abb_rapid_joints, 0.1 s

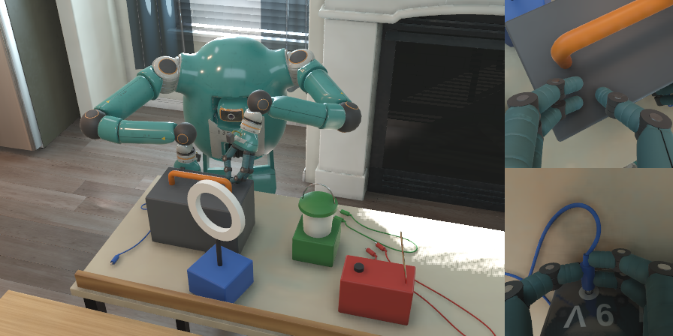R joints 80 63 -63 126 76 -91 12, 401 -169 852, 7 -4 -100, 38 92 -1, 5, tips 0 -13 128, 12 7 131, -12 10 131. L joints 93 42 -48 106 -108 84 -61, 521 -22 1011, 33 -38 -86, -76 -65 -1, 13, tips 0 16 145, 12 -14 146, -12 -14 145. Torso joints 436. Base. Camera 1978 -6 2019, -83 2 -56, 5 100 -3
T_ROB_R: MoveAbsJ [79.7,62.6,-62.7,126.0,76.0,-91.5,12.5], vmax, fine, tool0;
T_ROB_R: g_MoveTo 5.1;
T_ROB_R: Set_thumb [0.0,-13.5,128.3];
T_ROB_R: Set_index [11.5,7.1,130.5];
T_ROB_R: Set_middle [-11.5,10.5,131.2];
T_ROB_L: MoveAbsJ [92.8,42.4,-48.4,106.1,-108.0,84.4,-61.0], vmax, fine, tool0;
T_ROB_L: g_MoveTo 12.7;
T_ROB_L: Set_thumb [0.0,15.8,145.5];
T_ROB_L: Set_index [11.5,-14.4,146.4];
T_ROB_L: Set_middle [-11.5,-13.7,145.4];
Set_torso [436.2];
Set_base [0.0,0.0,0.0];

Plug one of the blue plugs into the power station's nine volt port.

T_ROB_R: MoveAbsJ [80.0,63.0,-62.4,124.8,76.3,-91.4,11.1], vmax, fine, tool0;
T_ROB_R: g_MoveTo 0.0;
T_ROB_R: Set_thumb [0.0,4.0,116.9];
T_ROB_R: Set_index [11.5,-9.5,120.0];
T_ROB_R: Set_middle [-11.5,-6.3,121.0];
T_ROB_L: MoveAbsJ [92.3,42.3,-48.7,106.1,-108.1,84.2,-61.1], vmax, fine, tool0;
T_ROB_L: g_MoveTo 13.9;
T_ROB_L: Set_thumb [0.0,16.0,145.5];
T_ROB_L: Set_index [11.5,-14.7,146.5];
T_ROB_L: Set_middle [-11.5,-14.7,146.5];
Set_base [-0.1,0.0,0.0];
